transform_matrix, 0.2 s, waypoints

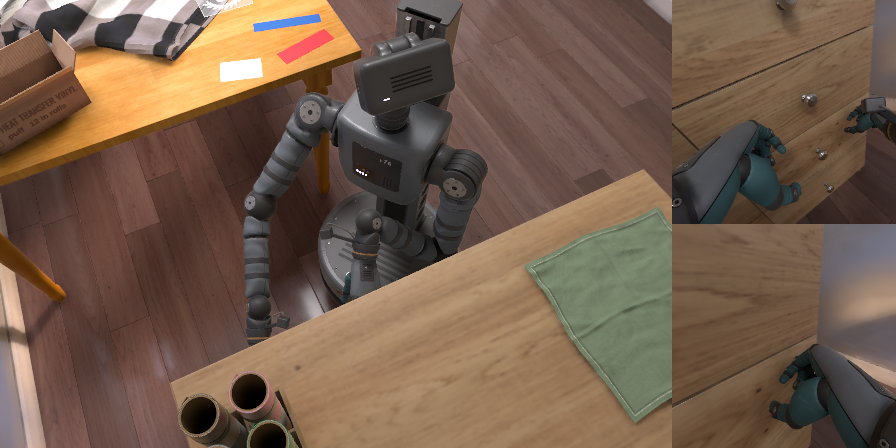R 623 1 444, 26 67 -69, 96 -11 26, 16, tips 15 24 125, 15 66 125, 7 44 74, -10 40 66, -21 39 60. L 376 68 562, 40 -12 -91, -72 -65 -23, 30, tips 15 -16 124, 15 -78 125, 6 -44 75, -10 -40 66, -21 -39 60. Camera 775 296 1779, -42 -26 -87, -49 87 -2
right matrix: -0.102 0.959 0.263 0.623 0.735 -0.106 0.670 0.001 0.670 0.261 -0.694 0.444; gripper: 0.016; thumb: 0.015 0.024 0.125; index: 0.015 0.066 0.125; middle: 0.007 0.044 0.074; ring: -0.010 0.040 0.066; little: -0.021 0.039 0.060
left matrix: 0.565 -0.722 0.398 0.376 -0.748 -0.652 -0.122 0.068 0.348 -0.229 -0.909 0.562; gripper: 0.030; thumb: 0.015 -0.016 0.124; index: 0.015 -0.078 0.125; middle: 0.006 -0.044 0.075; ring: -0.010 -0.040 0.066; little: -0.021 -0.039 0.060

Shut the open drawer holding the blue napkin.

right matrix: -0.129 0.958 0.256 0.623 0.720 -0.087 0.688 0.015 0.682 0.273 -0.678 0.451; gripper: 0.023; index: 0.018 0.080 0.127; middle: 0.006 0.044 0.074; little: -0.021 0.039 0.059
left matrix: 0.567 -0.721 0.398 0.376 -0.747 -0.654 -0.122 0.069 0.348 -0.228 -0.909 0.562
